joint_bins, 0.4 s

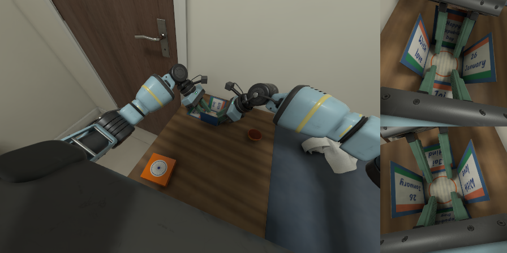R joints 115 14 -97 70 -73 50 -37, 608 48 17, 6 57 -82, 99 -11 0, 30. L joints 84 19 -35 67 82 -90 111, 615 103 17, -8 -69 -72, -99 12 -1, 30. Torso joints 335. Base. Camera 206 27 447, 57 22 -80, 36 -93 0

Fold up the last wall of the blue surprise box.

128 128 128 128 128 128 128 70 131 131 128 130 128 123 130 69 128 128 128 128
